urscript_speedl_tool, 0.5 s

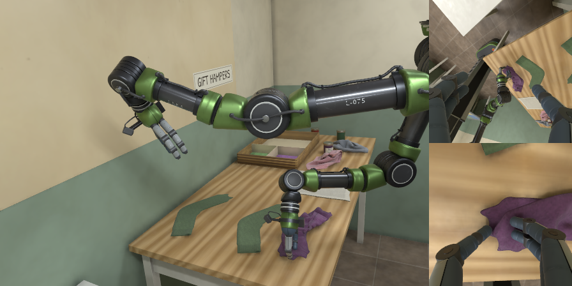R 199 700 987, 3 100 8, 32 -9 94, 29, tips 0 -22 146, 12 23 147, -12 24 146. L -135 283 889, 47 88 -2, -36 21 91, 100, tips 0 59 145, 12 -58 147, -12 -58 147. Base. Camera 1500, -2 29 96, 100 8 0

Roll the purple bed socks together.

speedl(in_tool([-0.001, 0.012, 0.002, -0.07, 0.00, 0.00]), a=5) # right
rq_move(235) # right
set_thumb([0.000, 0.018, -0.002]) # right
set_index([0.000, -0.014, 0.000]) # right
set_middle([0.000, -0.011, 0.000]) # right
speedl(in_tool([0.000, 0.000, 0.000, 0.00, 0.00, 0.00]), a=5) # left
rq_move(52) # left
set_thumb([0.000, 0.000, 0.000]) # left
set_index([0.000, 0.000, 0.000]) # left
set_middle([0.000, 0.000, 0.000]) # left
set_base([0.000, 0.000, 0.000])
